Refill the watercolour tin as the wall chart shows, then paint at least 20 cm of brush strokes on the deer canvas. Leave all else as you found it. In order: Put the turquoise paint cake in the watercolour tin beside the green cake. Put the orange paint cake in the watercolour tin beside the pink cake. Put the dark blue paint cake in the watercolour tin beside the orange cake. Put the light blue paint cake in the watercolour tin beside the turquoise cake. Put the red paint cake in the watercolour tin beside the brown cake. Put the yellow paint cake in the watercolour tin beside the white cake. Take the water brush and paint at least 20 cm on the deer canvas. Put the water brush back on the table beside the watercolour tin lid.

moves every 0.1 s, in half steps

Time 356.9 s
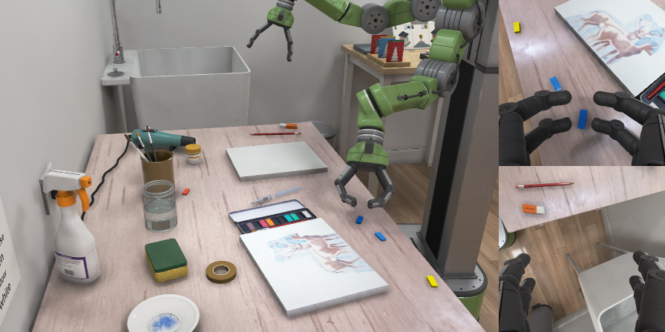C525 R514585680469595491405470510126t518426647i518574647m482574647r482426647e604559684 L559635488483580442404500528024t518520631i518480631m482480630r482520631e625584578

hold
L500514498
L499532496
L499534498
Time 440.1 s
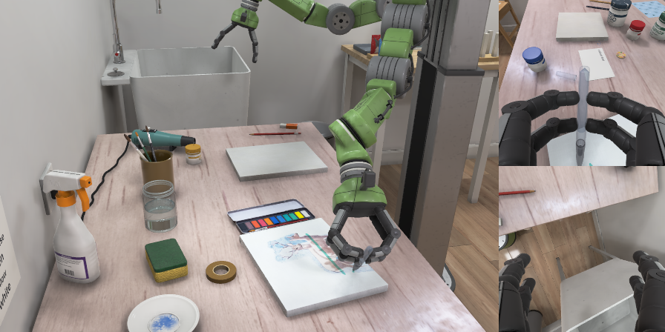C525 R484585674469595491405470510126t518426647i518574647m482574647r482426647e573558679 L544623421499564423400499501006t518512629i518490630m482489630r482512630e580572537

L487504544500500498500
L483502552
L483500553
L483500553
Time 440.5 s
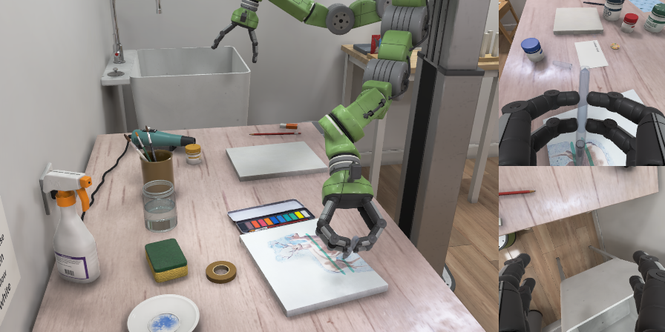C525 R484585674469595491405470510126t518426647i518574647m482574647r482426647e573558679 L540624431499564424400500501006t518512629i518490629m482489630r482512629e580576545

L483502553
L481502553
L483500552
L483500552
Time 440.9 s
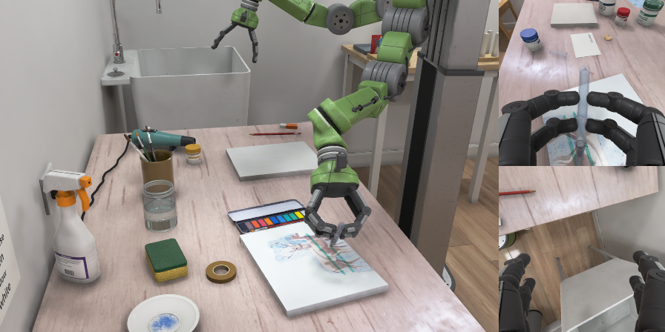C525 R484585674469595491405470510126t518426647i518574647m482574647r482426647e573558679 L536624442499564424400500501006t518512629i518490629m482489630r482512629e582579552

L481502553
L483502553
L483498552
L485482544
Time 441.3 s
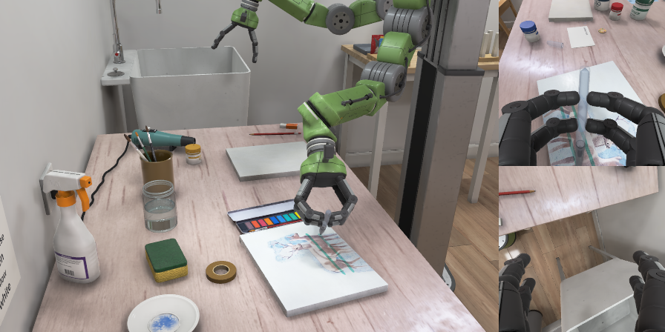C525 R484585674469595491405470510126t518426647i518574647m482574647r482426647e573558679 L532623453499564424400500501006t518512629i518490629m482489630r482512629e583581559

L490466533
L493454521
L497456514
L500470508
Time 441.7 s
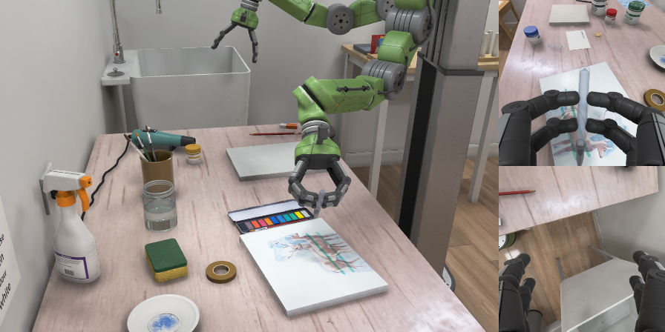C525 R484585674469595491405470510126t518426647i518574647m482574647r482426647e573558679 L530615458499564423400500501006t518512629i518490629m482489630r482512630e584580561

hold
hold
hold
L499502514502490507500
